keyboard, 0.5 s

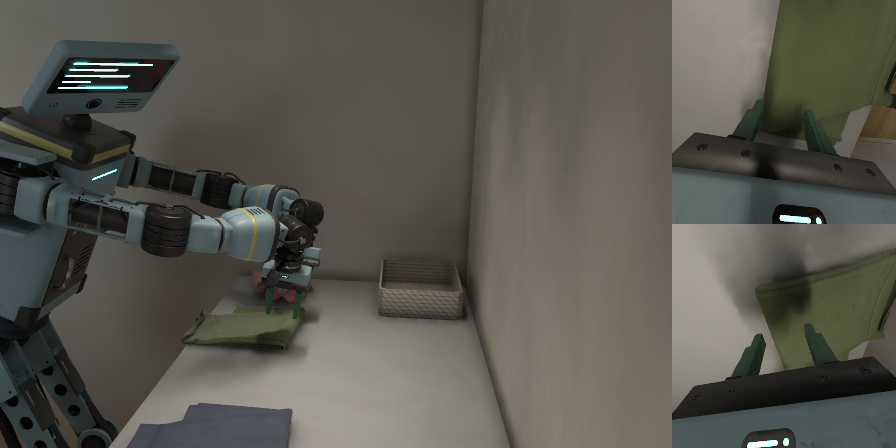R -113 594 1884, -11 97 22, -99 -13 9, 55. L -97 594 2064, -14 97 -20, -99 -12 11, 54. Base. Camera 682, 1 20 98, 100 -3 0

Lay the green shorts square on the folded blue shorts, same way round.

R> d7 f9 w1 j1 L> d8 f9 j1
